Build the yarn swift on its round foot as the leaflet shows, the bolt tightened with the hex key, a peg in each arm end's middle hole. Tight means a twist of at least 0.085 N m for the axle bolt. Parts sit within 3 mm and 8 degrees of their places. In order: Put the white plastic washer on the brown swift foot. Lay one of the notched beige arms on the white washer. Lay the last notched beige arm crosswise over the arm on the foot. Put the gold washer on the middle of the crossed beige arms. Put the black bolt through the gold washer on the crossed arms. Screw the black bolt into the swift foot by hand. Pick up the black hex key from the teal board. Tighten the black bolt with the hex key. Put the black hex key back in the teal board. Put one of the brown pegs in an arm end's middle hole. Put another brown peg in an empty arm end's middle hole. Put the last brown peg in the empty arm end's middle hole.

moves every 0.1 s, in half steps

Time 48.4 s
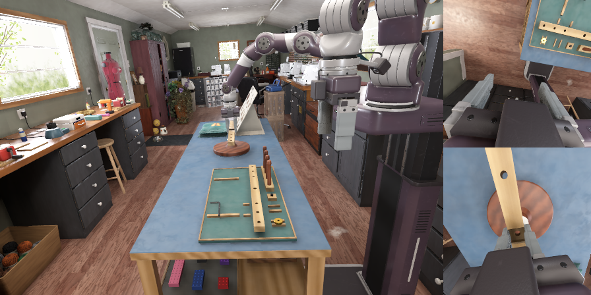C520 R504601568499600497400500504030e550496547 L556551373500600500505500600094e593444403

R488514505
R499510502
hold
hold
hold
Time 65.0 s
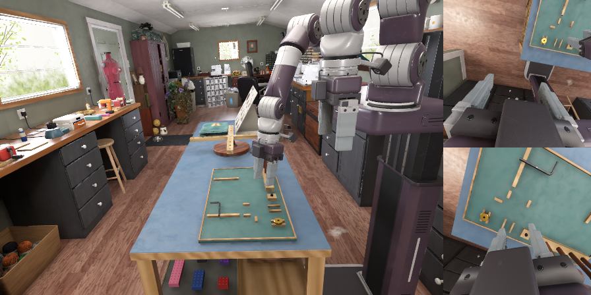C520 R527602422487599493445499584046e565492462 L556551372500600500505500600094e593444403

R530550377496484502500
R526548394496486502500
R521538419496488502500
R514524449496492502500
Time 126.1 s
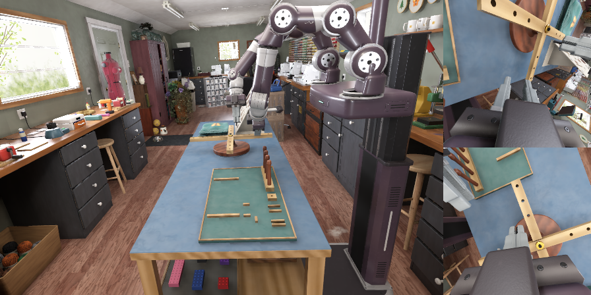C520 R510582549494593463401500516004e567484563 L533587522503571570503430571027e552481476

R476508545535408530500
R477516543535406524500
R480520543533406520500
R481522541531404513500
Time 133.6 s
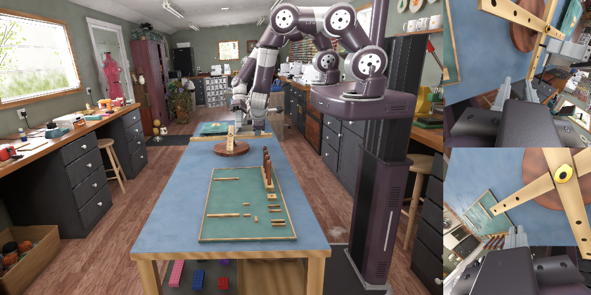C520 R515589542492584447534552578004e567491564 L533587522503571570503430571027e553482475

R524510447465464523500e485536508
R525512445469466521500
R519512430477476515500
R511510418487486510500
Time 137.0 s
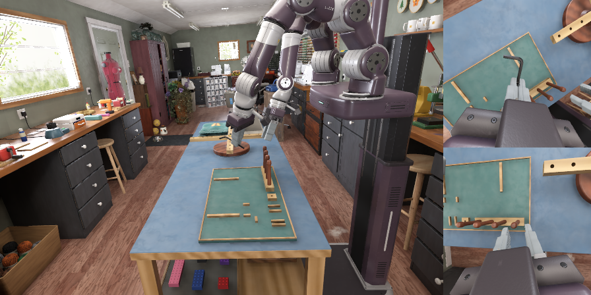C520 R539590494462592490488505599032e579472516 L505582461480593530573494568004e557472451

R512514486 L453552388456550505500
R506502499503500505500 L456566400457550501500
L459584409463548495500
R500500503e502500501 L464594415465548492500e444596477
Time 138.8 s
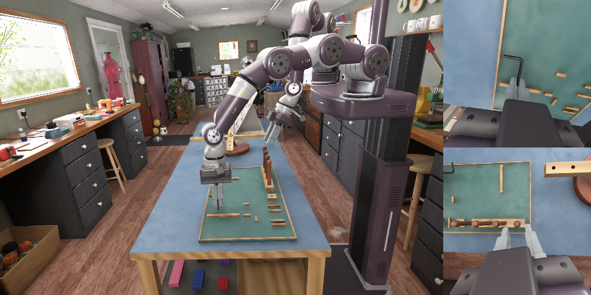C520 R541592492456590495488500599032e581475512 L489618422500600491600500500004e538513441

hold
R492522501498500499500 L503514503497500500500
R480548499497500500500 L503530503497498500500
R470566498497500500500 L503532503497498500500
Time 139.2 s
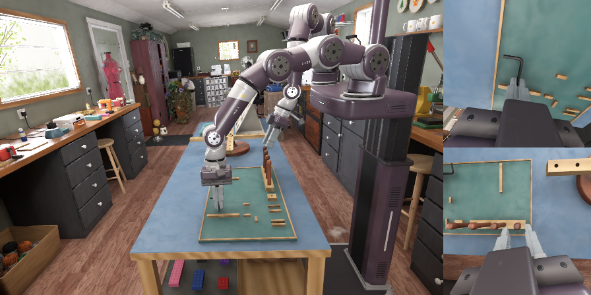C520 R539597492456590494488500599032e578479511 L489621422500599490600500501004e538516441

R469568497 L502520501
R474558499 L503510503
R484540500
R493518499
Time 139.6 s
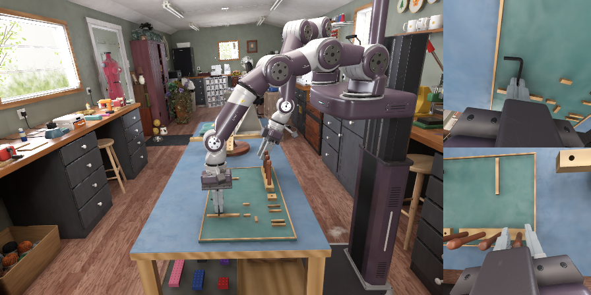C520 R533609491457590494488501599032e573491509 L489623422499599489600501501004e538518442

hold
hold
R500498503
R500498503500500500468
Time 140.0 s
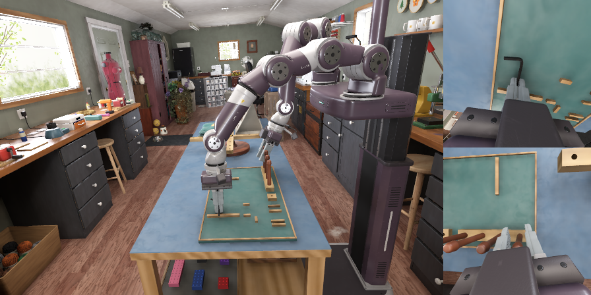C520 R532610491456590494488501599032e572492509 L489623422499599489600501501004e538518442

hold
hold
hold
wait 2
L504502501498500499528
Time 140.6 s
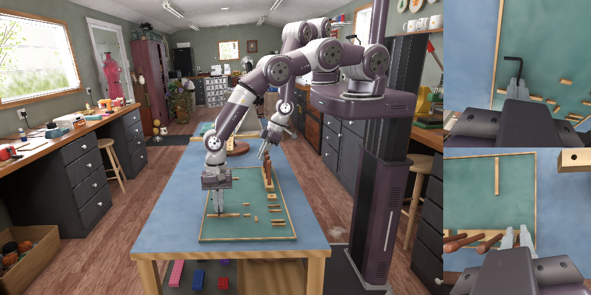C520 R532610491456590494488501599015e572492509 L489623422499599489600501501004e538518442

hold
L502500501500500500500
hold
R503490503 L503482503
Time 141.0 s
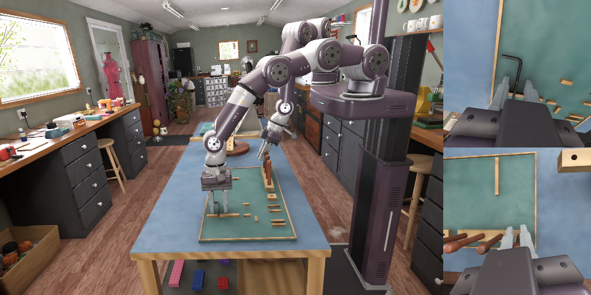C520 R532609491457590494488501599015e572492509 L489624422500599489600500501032e538519442

R503474503 L506458502
R498456509 L519432508500484503500
R487444518500502500500 L546414517502456507500
R468438538501504498500 L569406527504434511500
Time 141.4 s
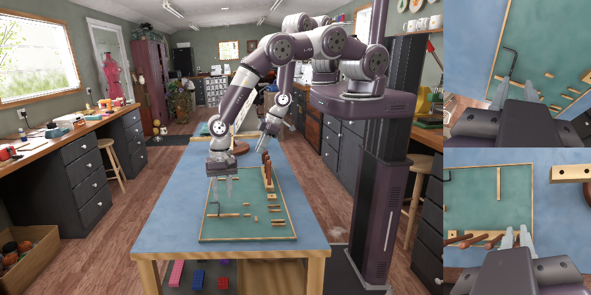C520 R530600493457590494488501599015e573484512 L495610424498599489598504521032e540504442

R445434566501506498500 L584402531507422511500
R428436586498508496500 L590408536508416509500
R420444592492510494500 L594418540509412511500
R418454595490510494500 L600434549511412509500
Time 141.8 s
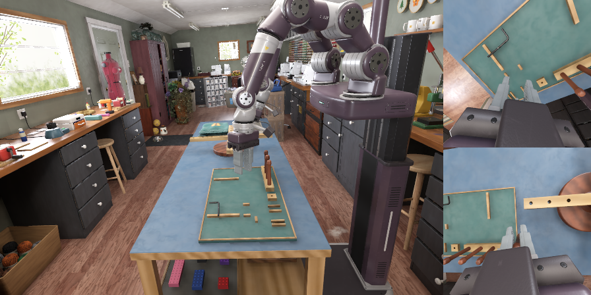C520 R515588510460591493494505600015e566474526 L513592432493599492568510573032e551479445

R415464598490510497500 L605456559512412507500
R414476600491510498500 L603478570512412507500
R411486600493508502500 L593500583515414507500
R408494600495508503500 L570514582515428504500
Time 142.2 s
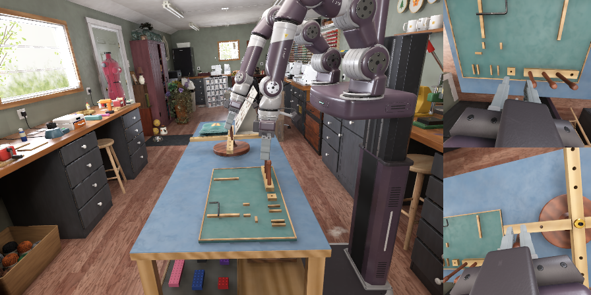C520 R496583531460591489500511599015e557472542 L532589447490599497513505599032e562468452

R407500602497508503500 L546518570512444502500
R407506602502508504500 L526514547507464501500
R407506602506508505500 L512506523504484501500
R410508602509508505500
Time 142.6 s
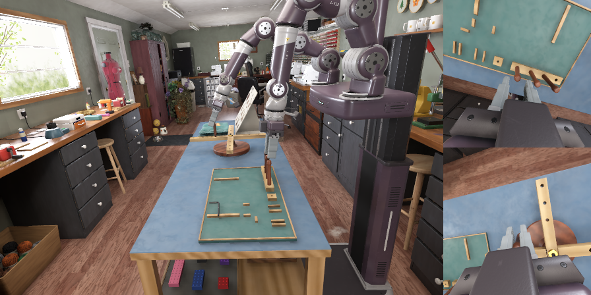C520 R477585552459591492504510599015e549480555 L536591455489599499492501600032e564468457

R415510598509508505500
R423510589512508505500
R439508569515506504500
R464504543513504503500
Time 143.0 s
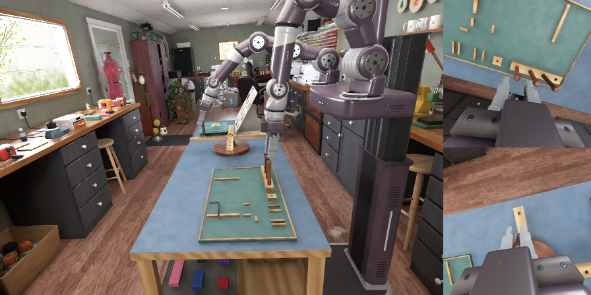C520 R462587569457590501509502600015e543493562 L537591455489599499492500600032e563468457

R485500518
hold
hold
hold
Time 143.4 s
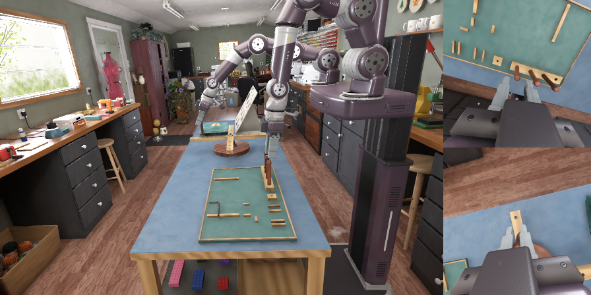C520 R461587570457590503509501600015e543495563 L537591455489599499492500600032e563468457

hold
hold
R501498496
hold
R503498497
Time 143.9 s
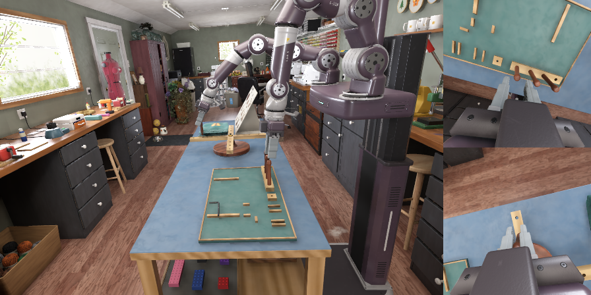C520 R461587570457590503509501600015e542496563 L537591455489599499492500600032e563468457

hold
hold
R503508500500500497500 L500524500
R504516501501500496500 L497552500
R503514503500500497500e496514499 L494572501e472568500
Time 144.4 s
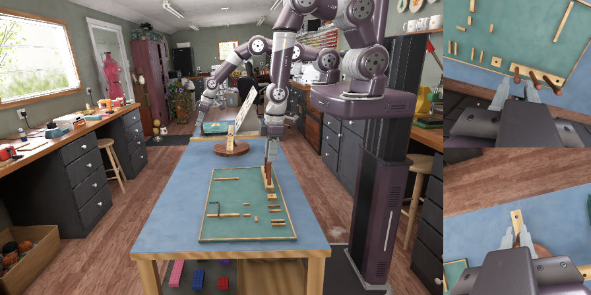C520 R461589570458591503509500600015e542498562 L536597455489599499492500600032e560473457

Re497506500 L493574499e484574500
R503498500e500502500 L496560499e494564501
Re499504502 L501540498e497544500
L503520500
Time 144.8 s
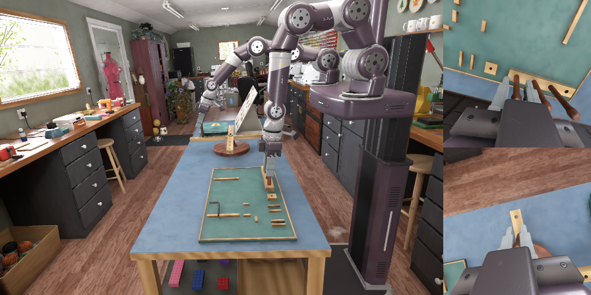C520 R461590570459591503509501600015e542498563 L535609455490599499492500600032e558485457

hold
hold
L500498500
hold
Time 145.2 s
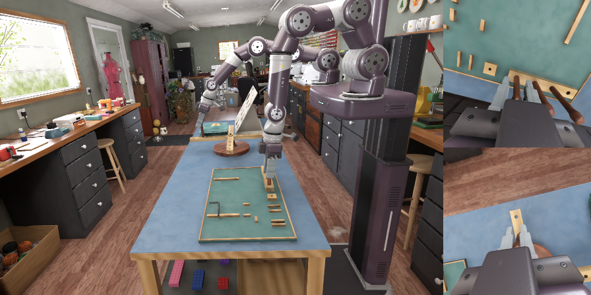C520 R461590570459591503509501600015e542498563 L535610455489599499492500600032e558486457

hold
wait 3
R503498503
hold
hold
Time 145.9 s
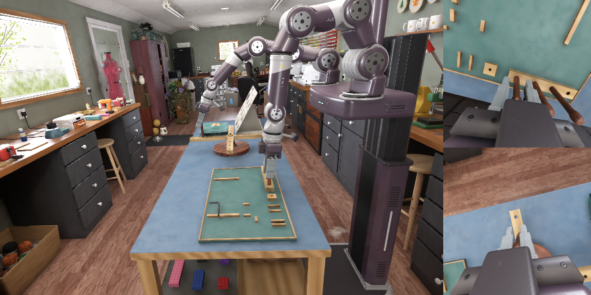C520 R461590570459591503509501600015e542498563 L534610455489599499492500600032e559486457

L504500498
hold
L503498500500500500468
hold
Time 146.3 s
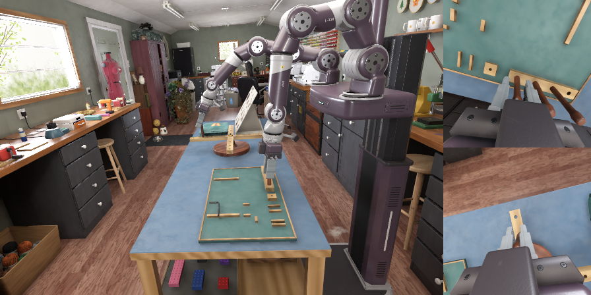C520 R461590570459591503509501600015e542498563 L535611454489599499492500600024e559486457

hold
hold
R501500498
R501504498
R501508498
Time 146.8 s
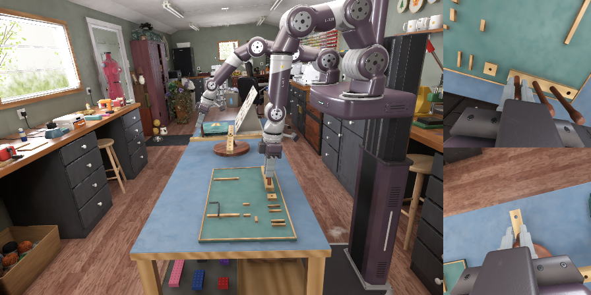C520 R461590570459591503509501600015e542499563 L535610454489599499492500600014e559486457

R501512498
R503514500
R503516500
R503512500
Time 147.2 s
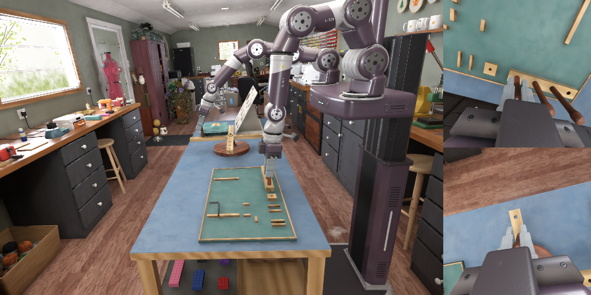C520 R461594570459591503509501600015e541501563 L535610454489599499492500600014e559486457

R503506500
hold
hold
R503498500500500500517
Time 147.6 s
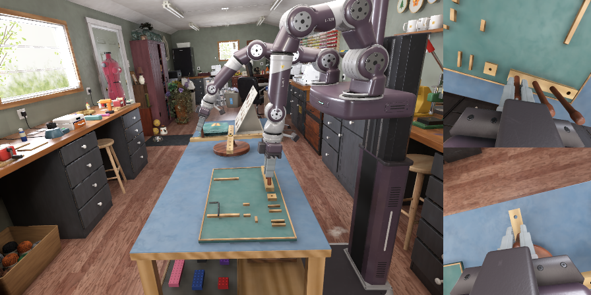C520 R461595570459591503509501600015e541502563 L535610454489599499492500600014e559486457

hold
hold
hold
R506494499 L501496498
R514476499 L501484498
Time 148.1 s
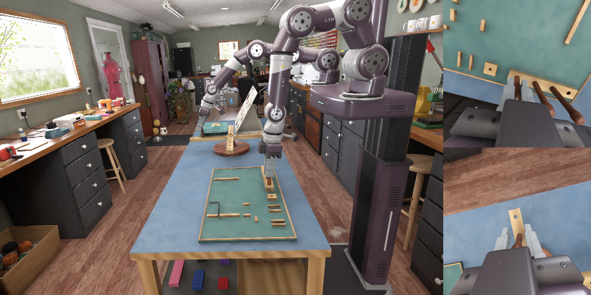C520 R461595570459591503509501600032e541501563 L534610454489599499492500600014e559486457

R523452498 L500468500
R535422498 L497450500
R547406503500500497500 L490436502500504500500
R561402520501498490500 L468420504498510499500
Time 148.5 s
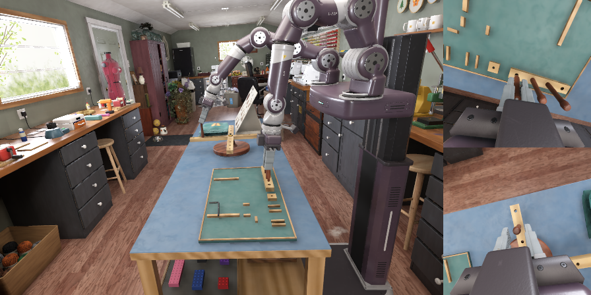C520 R467581570459591503509501600032e546486563 L533601454489599499493500600014e562478457

R574412539501498483500 L446410512498518499500
R587436555500498479500 L431418539498524499500
R595462564499498476500e525466521 L428434570501526498500e462456539
R599492565499496476500e532468537 L433460595501526498500
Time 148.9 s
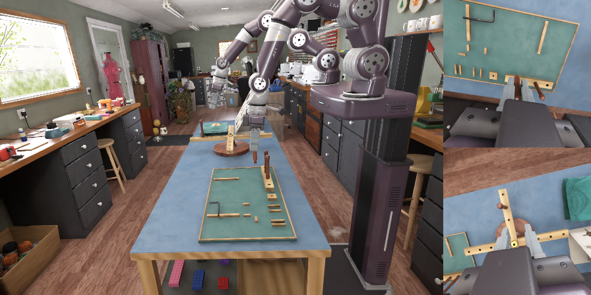C520 R484567580470595503507499600032e556471568 L521585461489599499508501600014e562468462

R595510564498496477500 L439480613503526500500
R580516551497498482500 L444490620503524500500
R560514534497498487500 L452498619504522501500
R533506517 L454498618503522503500
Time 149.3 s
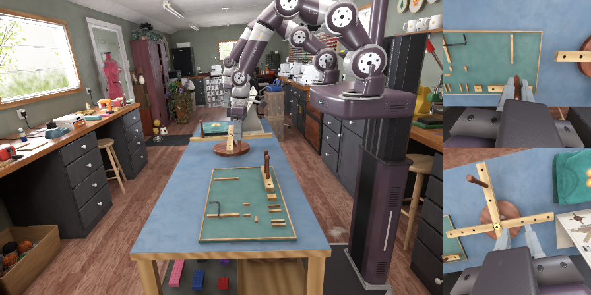C520 R500570591482598501505500600032e560468574 L509582485491600502525501597014e556470474

L455500616502524501500
L460502620503524500500
L467506624503524500500
L484510622502522501500
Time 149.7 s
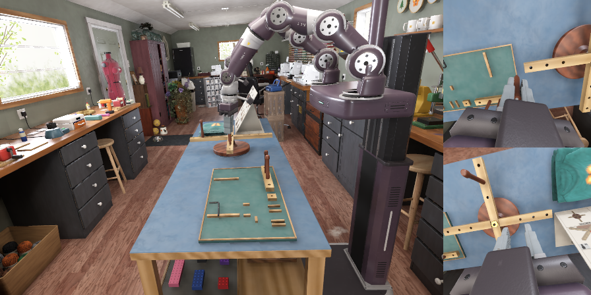C520 R501571591483598501505500600032e560468575 L500583509492600503540500592014e552479488

R504498498 L500514615502522501500
L512514591504518501500
L515512563504512501500
L513508532
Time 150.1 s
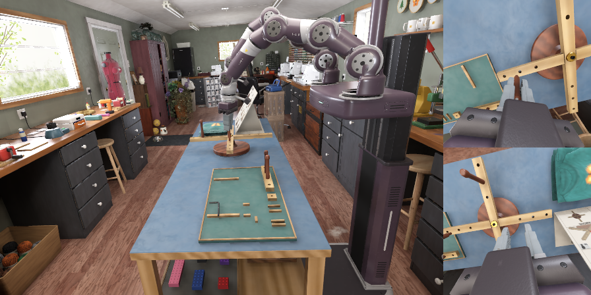C520 R501571592483598501505500600032e560468575 L500585529492600505551500586014e553487498

L505502509500504500500
L501500498500502500500
hold
hold
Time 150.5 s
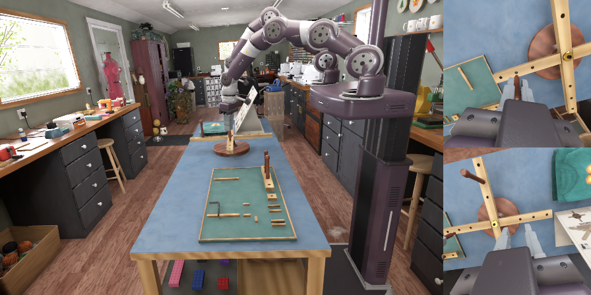C520 R501571591483598501505500600032e560468575 L501586530492600505552500585014e553487499

L501508498
L500518497
L500522497500500503500
L500520497
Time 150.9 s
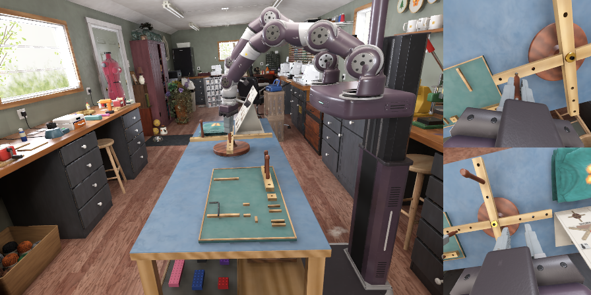C520 R501571591483598501505500600032e560468575 L500589530491599505552500585014e552490499

hold
L501502498
hold
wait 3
L501498496
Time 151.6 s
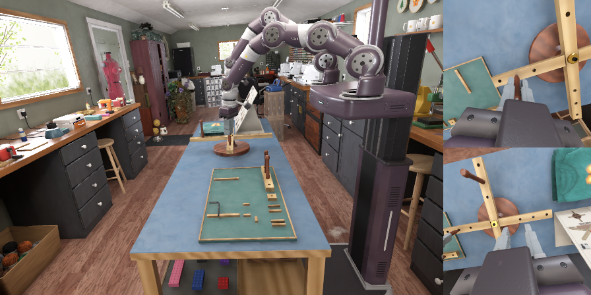C520 R501571591483598501505500600032e560468575 L500591530491599505552500585014e552491499

hold
hold
L503496497
hold
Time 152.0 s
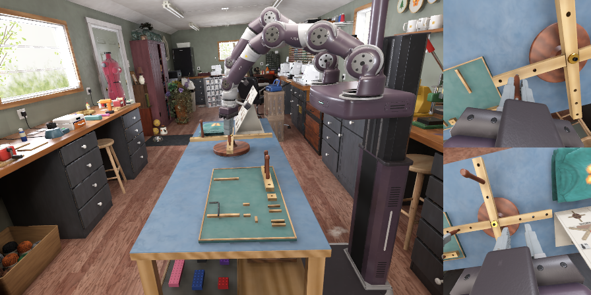C520 R501571591483598501505500600032e560468575 L500591530491599505552500585014e552491499

L503498497
L503502497
L504506498
L503508500
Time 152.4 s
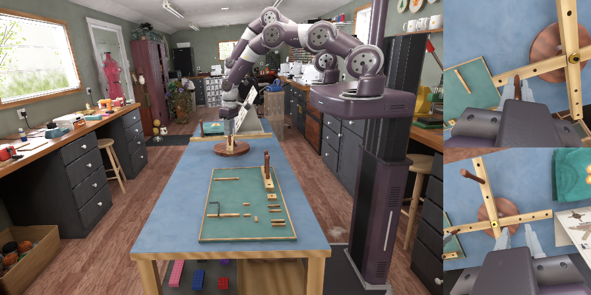C520 R501571591483598501505500600032e560468575 L500592530491599505552500585014e552491499

L501512498
L503514497
L503516497
L503512497
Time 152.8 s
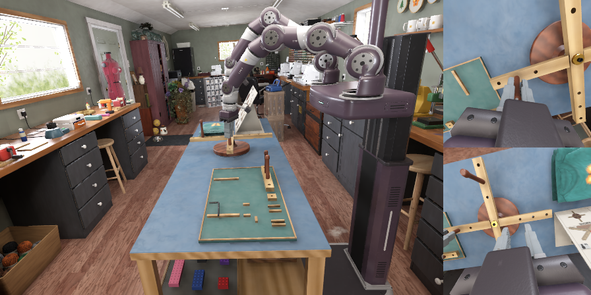C520 R501571591483598501505500600032e560468575 L500595530491599505552500585014e551493500

L501506498
hold
hold
L503498497
L503498497500500500517
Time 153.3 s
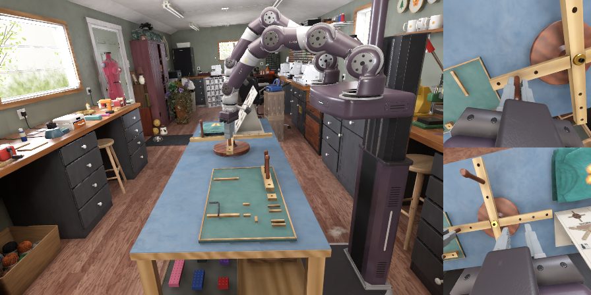C520 R501571591483598501505500600032e560468575 L500596530491599505552500585014e551494500

hold
hold
hold
L503482497
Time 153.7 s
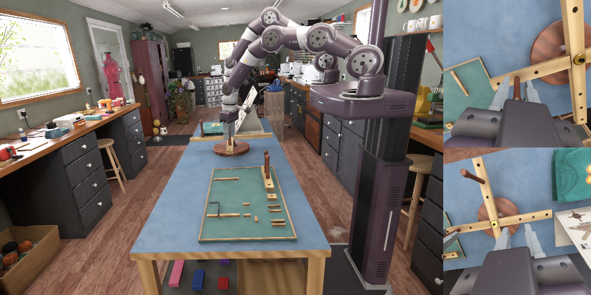C520 R501571591483598501505500600032e560468575 L500596530491599505552500585031e551494500

L505456497
R507496485500498500500 L509422492
R515492460501492498500 L512390489500498500500
R525488427500486497500 L516398459498492499500
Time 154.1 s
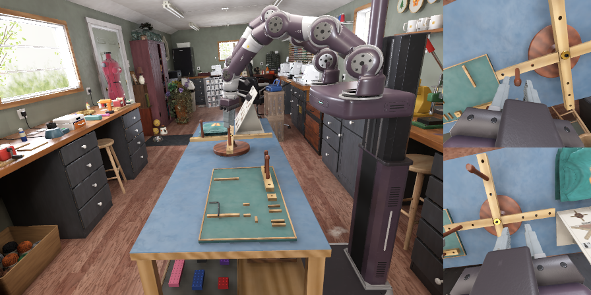C520 R503570587483599501501500600032e561466573 L501578529490599506552500586031e555483497

R532486396499482494500 L523440410498486496500
R539486376499478494500 L530476371498482496500
R541488367499476494500 L530492358498482496500
R542490368499474494500 L532498359497482495500
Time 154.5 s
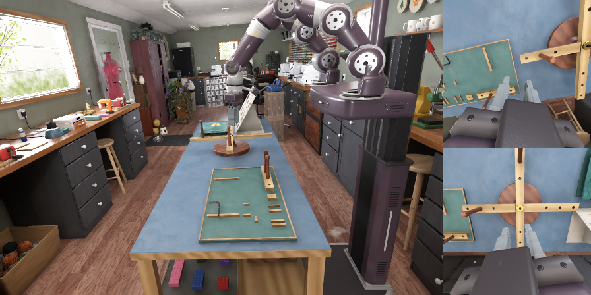C520 R510568562487599499486499599032e564460561 L507573504492600504541500591031e559470485

R544492370498474493500 L532500359497480495500
R541494373498476493500 L532500362497480495500
R541496373498476493500 L532498362497482495500
R543502371499474494500 L530500361495482496500
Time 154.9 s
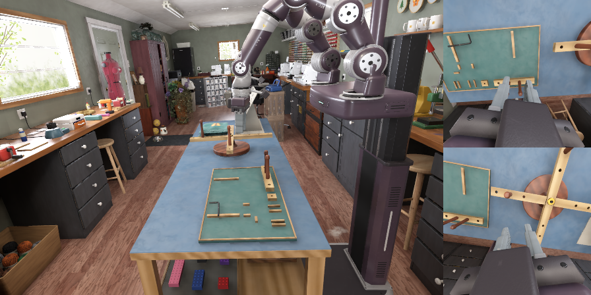C520 R519567535491600497468500595032e568458547 L513574475495600502529499596031e561464470

R543510371499474494500 L530502361495482496500
R543520374501474493500 L532510362497482495500
R540530377501474493500 L532518365497482495500
R539542382499474494500 L531530369497480495500
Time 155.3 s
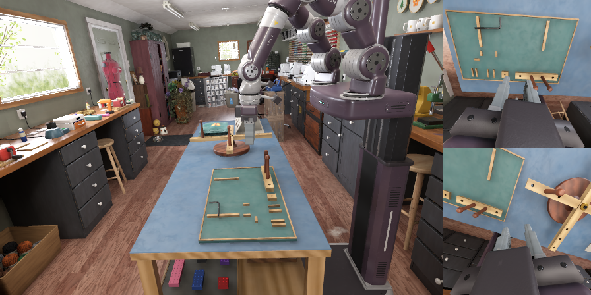C520 R527572509496600498451500587032e569461532 L520576447497600501516500599031e562463455

R538556386501474496500 L530538374498482496500
R539564392501476496500 L527540390498484496500
R536568397501476496500 L521536416498488496500
R531562414501480496500 L514522449498492499500
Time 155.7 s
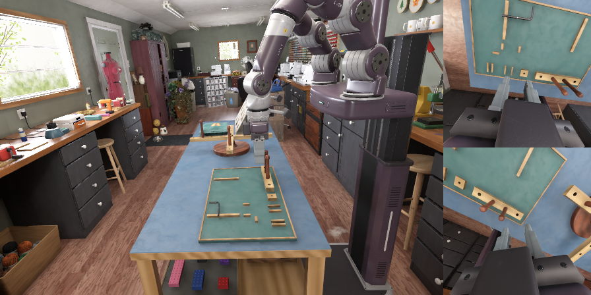C520 R534585487500600500437500577032e568472516 L524584427500600501506499600031e560469441

R524548434501484498500 L508510481
R515530460500490500500 L504500498497498500500
R508512484497494500500
hold
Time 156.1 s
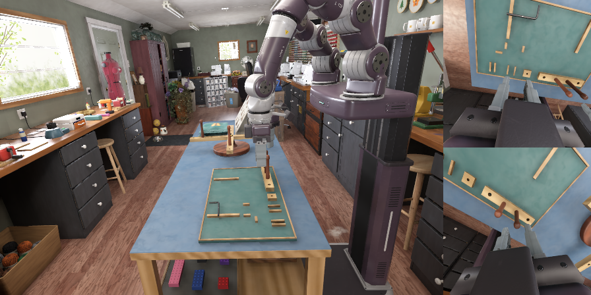C520 R537591479500600501432500573032e568479508 L525585425500600501504499600031e560470440

hold
hold
hold
hold
L502498504
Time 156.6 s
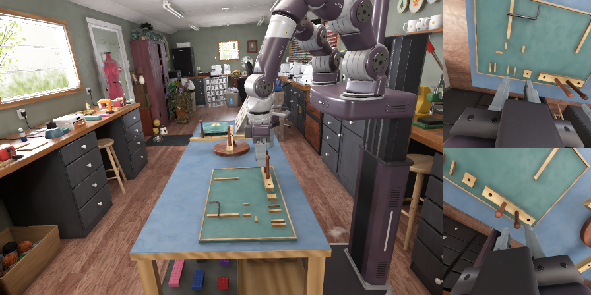C520 R537591479500600500432500573032e568479508 L525585425500600500504500600031e560470440

hold
L502498504
hold
hold
